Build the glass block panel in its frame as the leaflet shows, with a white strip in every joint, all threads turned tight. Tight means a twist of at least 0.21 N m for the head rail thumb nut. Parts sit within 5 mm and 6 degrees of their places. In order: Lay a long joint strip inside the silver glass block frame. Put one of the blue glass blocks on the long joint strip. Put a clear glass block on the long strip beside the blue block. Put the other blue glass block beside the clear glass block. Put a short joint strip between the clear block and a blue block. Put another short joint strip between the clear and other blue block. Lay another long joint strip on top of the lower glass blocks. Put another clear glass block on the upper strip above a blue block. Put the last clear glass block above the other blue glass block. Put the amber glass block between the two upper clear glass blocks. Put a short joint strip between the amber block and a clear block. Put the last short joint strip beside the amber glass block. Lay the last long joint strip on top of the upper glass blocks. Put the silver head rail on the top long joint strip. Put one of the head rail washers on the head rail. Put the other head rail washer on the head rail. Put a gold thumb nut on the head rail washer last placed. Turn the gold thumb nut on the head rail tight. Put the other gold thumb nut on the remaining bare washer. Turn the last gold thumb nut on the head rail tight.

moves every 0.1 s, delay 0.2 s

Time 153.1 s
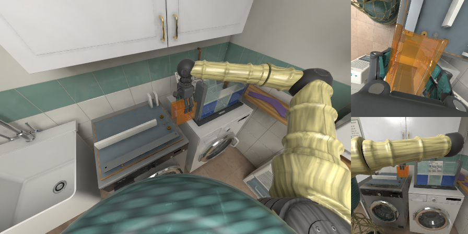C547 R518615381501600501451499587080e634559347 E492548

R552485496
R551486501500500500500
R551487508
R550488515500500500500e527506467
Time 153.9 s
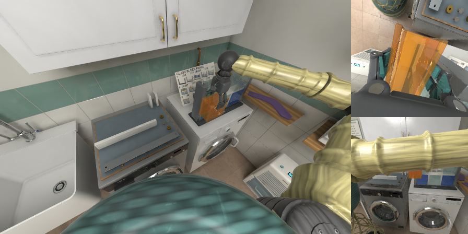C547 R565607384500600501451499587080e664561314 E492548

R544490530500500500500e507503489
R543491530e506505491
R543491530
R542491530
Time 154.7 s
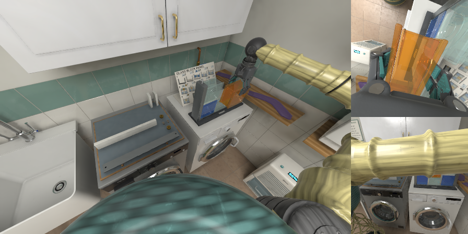C547 R602602409500600501451499587080e667561308 E492548

R507494506
hold
hold
hold
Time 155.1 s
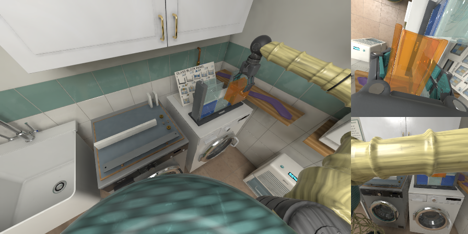C547 R608602414500600500452499587080e667560309 E492548

hold
hold
R496494498
R496493498e500503501
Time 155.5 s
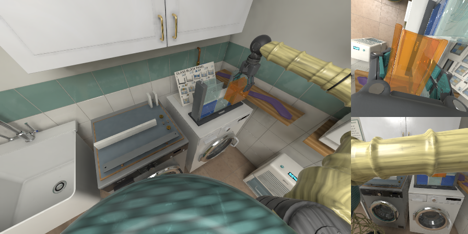C547 R608602414500600501452499588080e666560309 E492548

hold
hold
hold
hold
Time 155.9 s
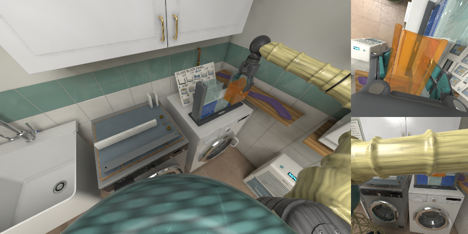C547 R608602413500600500452500587080e667562309 E492548

R495496507
R489497516
R483497525
R480496529
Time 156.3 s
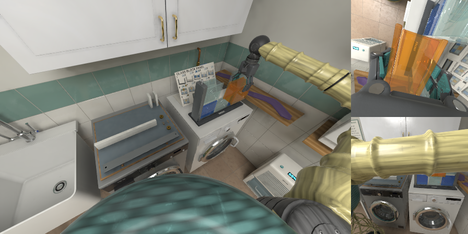C547 R606603417499600500452499588080e664561313 E492548

R479495530
R480494527e479500527
R483494521e484502520
R488496515e488499514
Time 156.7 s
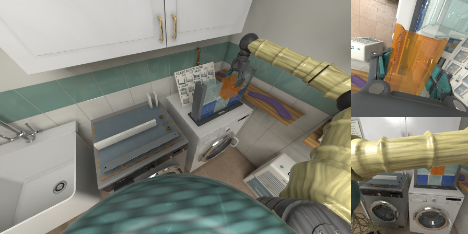C547 R597603430500600500452500587080e654560325 E492548

R493497511
R497498507
R499501503
R499504500
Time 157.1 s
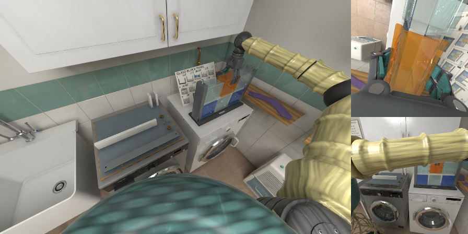C547 R595603436500600500452500588080e652559330 E492548

hold
hold
R498495498
hold
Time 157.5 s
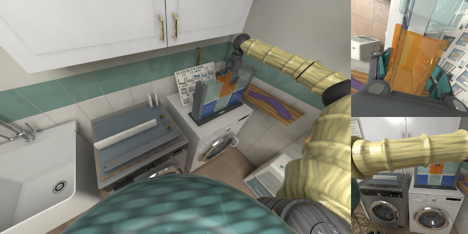C547 R595606437500600501452499587080e651560330 E492548

hold
hold
R499499498500500500522
hold
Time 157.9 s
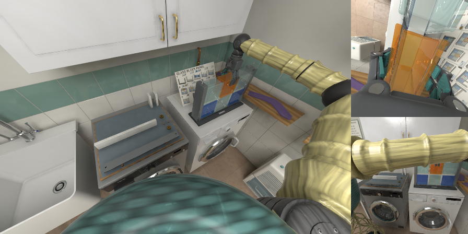C547 R595606437500600501452499587080e652560330 E492548

hold
R499499500
hold
hold
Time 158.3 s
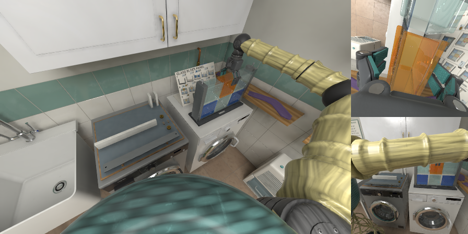C547 R595605437500600501452499587102e652560330 E492548

hold
hold
R499495499
R498487499
R495477497500501500500
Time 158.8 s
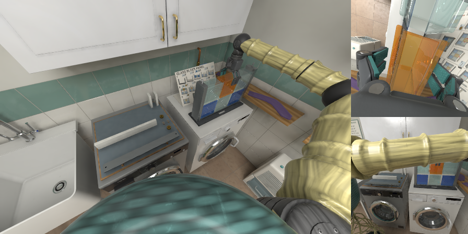C547 R595605437500600501452499587102e652559330 E492548

R488469493500504500500e498492501
R478467488500507500500e496490503
R467471482500511499500e494490505
R459477477499514499500e493491506
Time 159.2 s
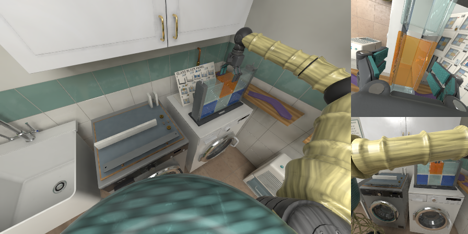C547 R592595435499600501455499589102e651556331 E492548

R454483475499515500500e493493506
R451491474499515501500
R450497475499514501500
R449500477499515500500e486494512
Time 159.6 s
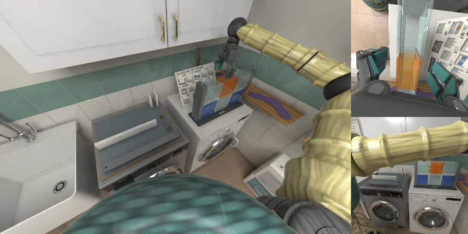C547 R574586425500600501475500597102e648552334 E492548

R448503479499515500500e482496516
R446507482499515501500e480499518
R446510485500516501500e478499519
R448516489502516500500e477501519
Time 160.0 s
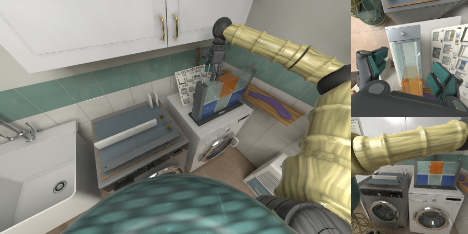C547 R552587416500600500497500600102e641550340 E492548

R450521491503516501500e477502518
R452527494505515502460e478504517
R455532496506515502460e479506516
R458536499507515503460e481512515
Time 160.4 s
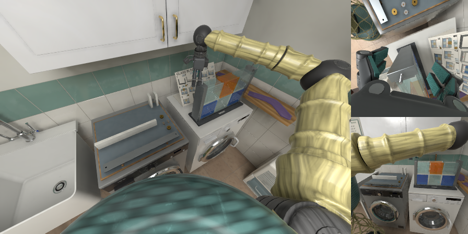C547 R529594412500600503522497598102e631551348 E492548

R462539502507515504462e482516514
R464541505506515506500e481519514
R465542510504515507500e480521514
R465540516501516507500e477523515
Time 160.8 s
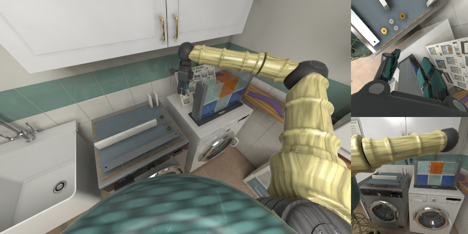C547 R512611412498599513544489589040e622557355 E492548

R463536522499515506500e470522517
R462528528497514504500e461516519
R461521532496513502500e453510520
R461513536495512499500e445506520
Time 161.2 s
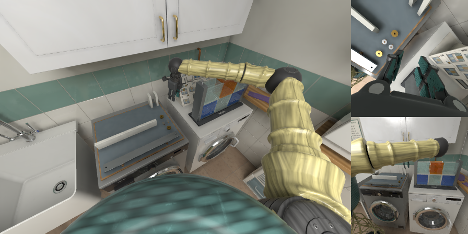C547 R496627420493599514564494577040e608565363 E492548

R461508538494513498500e439507519
R460504539494513497500e436504515
R461502539495513497500e433503513
R463500537497512498500e435505509
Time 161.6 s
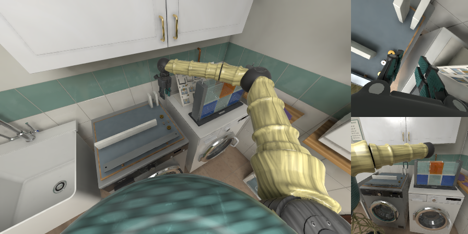C547 R479633435496600506578499563040e582568372 E492548

R467498534498509498500e440502504
R474501527499506499500
R481498521
R490499512501501500500
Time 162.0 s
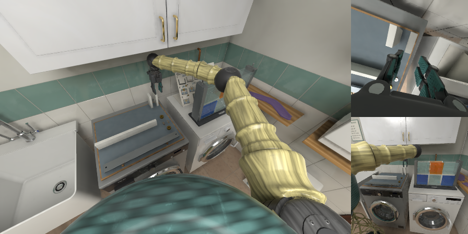C547 R464633450500600500586501550040e555570374 E492548

R496499505
R500499502
hold
hold
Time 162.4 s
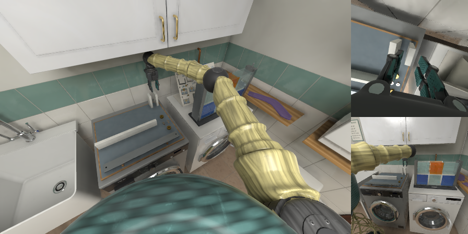C547 R460633455500600500587500549040e550569374 E492548

hold
hold
R501501501
R502501501
hold
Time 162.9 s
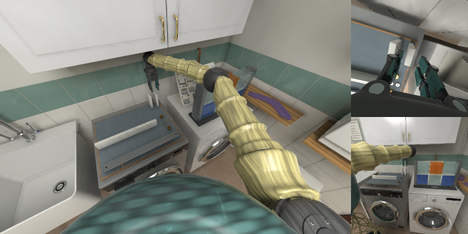C547 R460633455500600500587500549040e550569374 E492548

hold
hold
R499506499
R499513499
R499518499
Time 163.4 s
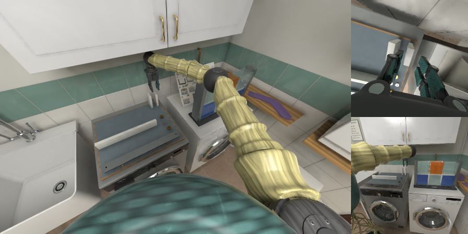C547 R460633455500600500587500549040e550570374 E492548

R499520500
R499517500e498514500
R500512499
R501506500
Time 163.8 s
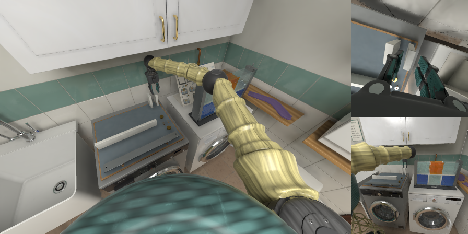C547 R460641455500600500587500549040e549574374 E492548

hold
R499500499
R499500499500500500472
hold
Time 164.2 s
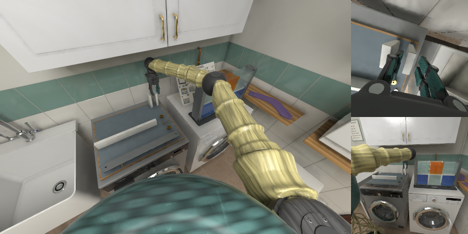C547 R460642455500600500587500549040e549574374 E492548

hold
hold
hold
R500500500500500500492
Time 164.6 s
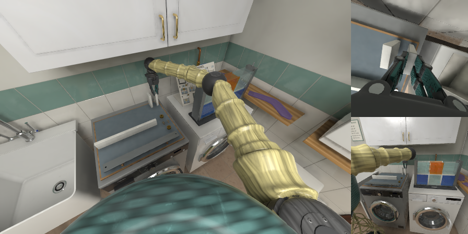C547 R460642455499600500587500549019e549574374 E492548

hold
hold
R500492499
R502484498
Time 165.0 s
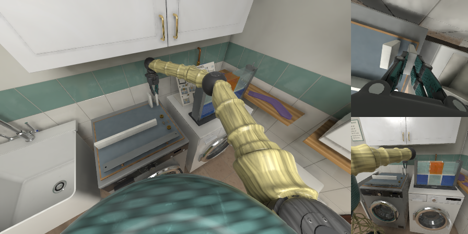C547 R460643455499600500587501549018e549574374 E492548

R507479495501500500500
R514479490503500500500
R526484483505501501500e548490500
R535489476506501503500e563493497
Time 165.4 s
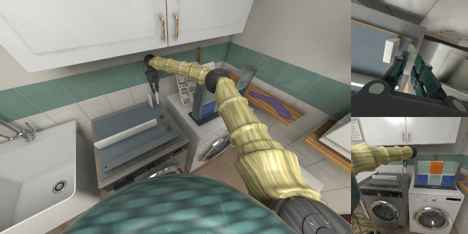C547 R463635453500600503587499549018e556569374 E492548

R543493471507500504500e573494492
R545495469507499505500e574496487
R545490471507499506500e572497483
R544485473507499506500e568494479
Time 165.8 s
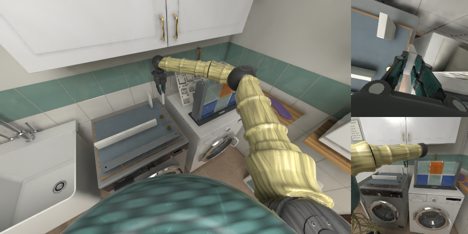C547 R480631441495599515588498548018e586566371 E492548

R543475477506500504500e559488478
R541470479503500502500e549490479
R538462485e540484480
R537461490e532483482
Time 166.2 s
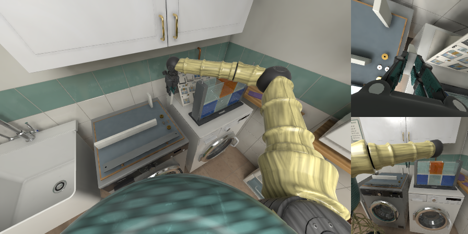C547 R496624431489597524588498548018e607564363 E492548

R538459495497500499500e526484484
R538459500496500499500e522483485
R540462505495500498500e519485486
R541463509495500498500e517487487
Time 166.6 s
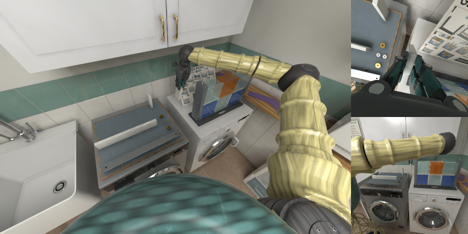C547 R513608427488597522587499549018e623558355 E492548

R543465513495499499500e514489489
R543467515495499499500e512490490
R543469516496500498500e510491491
R542469517497500498500e507490493
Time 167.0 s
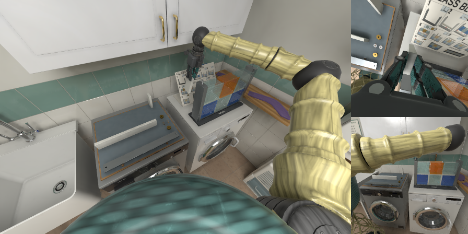C547 R534591432490599514587502549018e632551348 E492548

R542469517498500498500e506489493
R542468516499500498500e506489493
R543468516500501498500e506490493
R543470515501501498500e506489493
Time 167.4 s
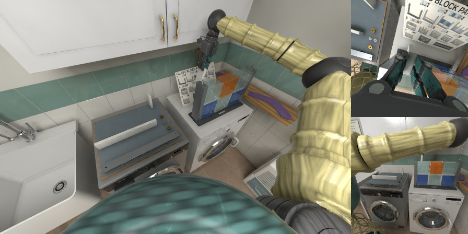C547 R553577439492599510587502550018e635547344 E492548

R545472514500500498500e507491491
R547475511e507492492
R549479509499500498500e507493492
R551484507498500498500e507495493
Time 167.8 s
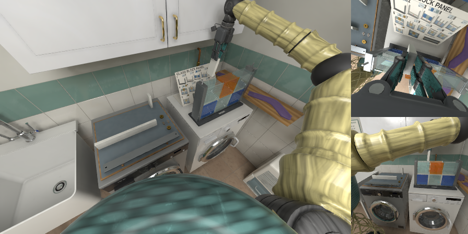C547 R573565445493599510587501549018e638543341 E492548

R552492503496500497500e507491491
R553498500495500496500e508486488
R549502498496501496500e508485488
R541504497497501497500e508491489
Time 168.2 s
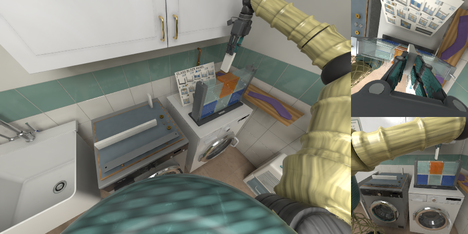C547 R596561446497600504587501549018e641539337 E492548

R531505498498500498500
R521504499
R510501499
hold
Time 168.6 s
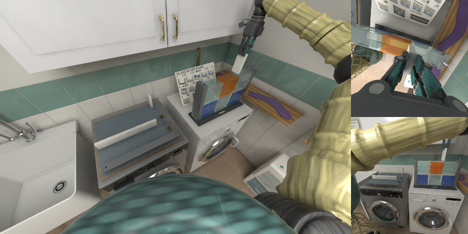C547 R611563446499600501587500549018e644537333 E492548

R498499499
hold
hold
hold
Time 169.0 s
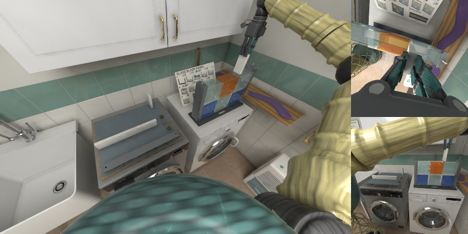C547 R612563446500600501587500549018e644537333 E492548

R498499499
hold
hold
hold
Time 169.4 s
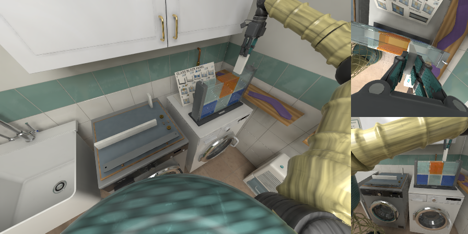C547 R611563445499600501587500549018e644537333 E492548

hold
R499505500
R499510500
R499511500
R499509500
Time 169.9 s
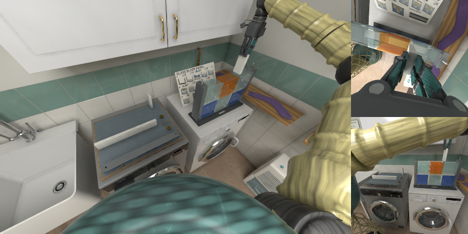C547 R611565446500600501587500549018e644538333 E492548

R499505499
R499501499
hold
hold
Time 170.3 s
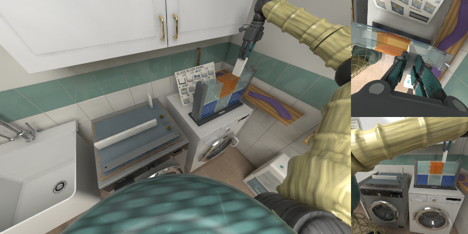C547 R611568446499600501587500549018e645538332 E492548

hold
R499508500
R499518500
R499527499e506513499
R500531499e506514500
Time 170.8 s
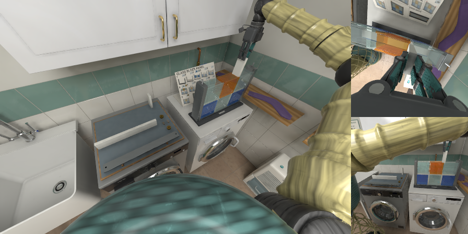C547 R611571446500600501587500549018e646540332 E492548

R500532500e506514498
R499530500e505513499
R499527499
R499524499
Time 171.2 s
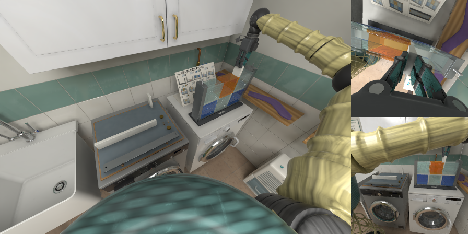C547 R611585446499600501587500549018e648546332 E492548

R499517499
R499512499500500500511
hold
R499501500
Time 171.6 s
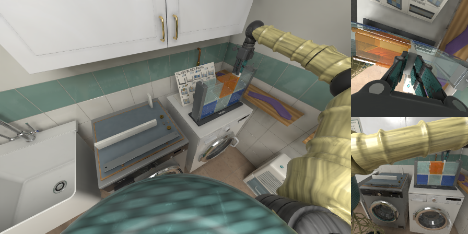C547 R611594446499600501587500549018e649549331 E492548

hold
hold
hold
R499499499
hold
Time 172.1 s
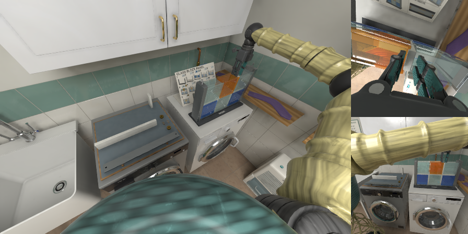C547 R611595446499600501587500549030e649549331 E492548

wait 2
R498492500
R496485499
R488482497
R479484495501501499500e497496502
R466488494e495496503
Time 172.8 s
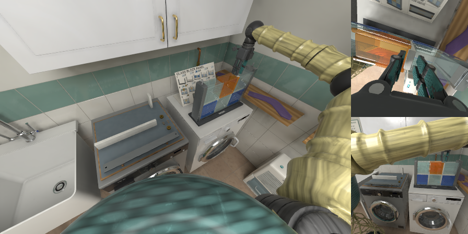C547 R610592446499600501587500549030e648547331 E492548

R455495492501501499500e493496505
R448499491502501499500e491497508
R445502491e489496509
R445503490501501500500e486496512
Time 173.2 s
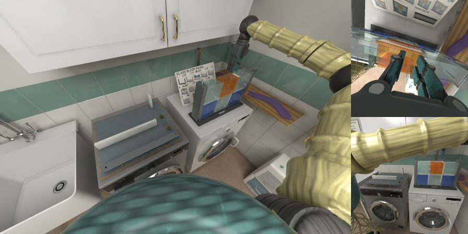C547 R594588443501600503588498547030e645545334 E492548

R446503490e484497514
R445504490501500500500e483497514
R445504489502500500500e482497515
R447506486502501499500e483496513
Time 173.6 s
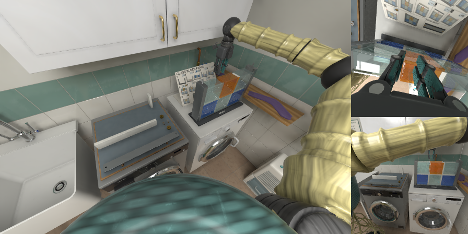C547 R571589439502600505588496546030e639543340 E492548

R447508483503501499500e483496512
R449511482504501499500e484497511
R451513481505502499500e485500511
R452517480505502500500e485500511
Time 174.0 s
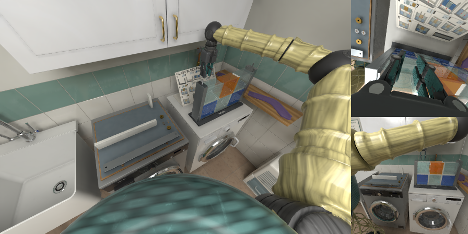C547 R547592433504600509589492545030e631541345 E492548

R453521480505501500500e483501512
R455526483504500501500e482505513
R457530486503499502510e483510513
R459535490501498504500e482514514
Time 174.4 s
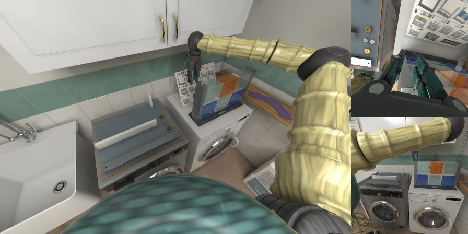C547 R527601425505598516590488542030e624542351 E492548

R461538495500497505500e480517515
R461539501498496505500e478521516
R461538505497496505500e472523518
R459534510496497504500e468521518
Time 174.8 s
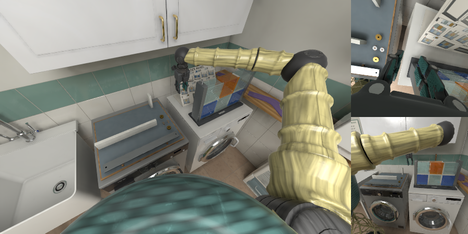C547 R509616422500598518589492545040e614549358 E492548

R457530514495498503500e458518520
R454523518495499501500e451516520
R452515521496500499500e444512519
R450507523496500498500e438508517
